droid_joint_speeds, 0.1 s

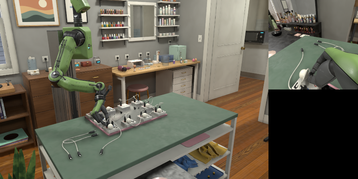R joints -8 49 91 -76 142, 422 -586 895, 57 -24 -79, -46 -89 -7, 0, tips 15 37 124, 16 58 125, 7 44 66, -10 41 58. Torso joints 783. Base. Camera 769 -1617 1415, -17 94 -29, 98 17 -2

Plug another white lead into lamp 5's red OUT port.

[0.00, -0.02, -0.04, 0.08, -0.03, 1.00, 0.000, 0.000, 0.000, 0.000, 0.000, 0.000, 0.000, 0.000, 0.000, 0.000, 0.000, 0.000, 0.000, 0.000, 0.000, 0.00]
